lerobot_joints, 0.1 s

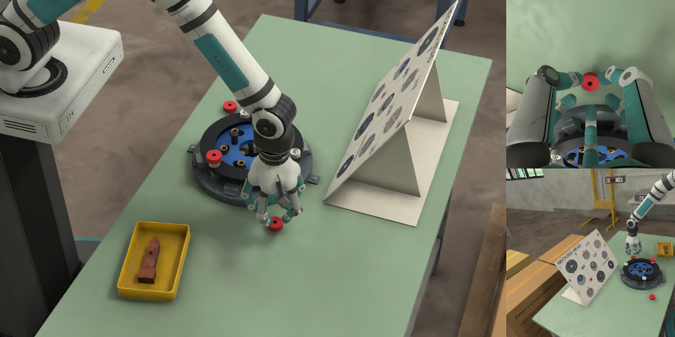R joints 4 41 101 0 37 -158, 600 -34 859, 0 0 -100, -90 44 0, 45, tips 0 -30 146, 29 -10 147, 18 24 146, -18 25 147, -29 -9 146. Torso joints 698. Base. Camera 963 -1196 2108, -24 69 -68, 95 31 -2
{"j1.pos": 3.8, "j2.pos": 40.8, "j3.pos": 101.5, "j4.pos": 0.3, "j5.pos": 37.5, "j6.pos": -157.8, "grip.pos": 28, "thumb_x.pos": 0.0, "thumb_y.pos": -30.1, "thumb_z.pos": 146.4, "index_x.pos": 28.8, "index_y.pos": -9.8, "index_z.pos": 146.6, "middle_x.pos": 18.2, "middle_y.pos": 24.4, "middle_z.pos": 146.1, "ring_x.pos": -17.5, "ring_y.pos": 25.2, "ring_z.pos": 146.8, "little_x.pos": -29.3, "little_y.pos": -9.2, "little_z.pos": 146.2, "t1.pos": 698.4, "forward.pos": 0.0, "left.pos": 0.0, "turn_left.pos": 0.0}

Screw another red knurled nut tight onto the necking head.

{"j1.pos": 3.5, "j2.pos": 42.8, "j3.pos": 101.2, "j4.pos": 0.2, "j5.pos": 35.8, "j6.pos": -157.8, "grip.pos": 28, "thumb_x.pos": 0.0, "thumb_y.pos": -29.7, "thumb_z.pos": 145.9, "index_x.pos": 28.6, "index_y.pos": -10.0, "index_z.pos": 146.5, "middle_x.pos": 18.4, "middle_y.pos": 24.9, "middle_z.pos": 146.2, "ring_x.pos": -17.5, "ring_y.pos": 25.0, "ring_z.pos": 146.8, "little_x.pos": -29.3, "little_y.pos": -9.3, "little_z.pos": 146.1, "t1.pos": 698.3, "forward.pos": -0.1, "left.pos": 0.1, "turn_left.pos": 0.0}
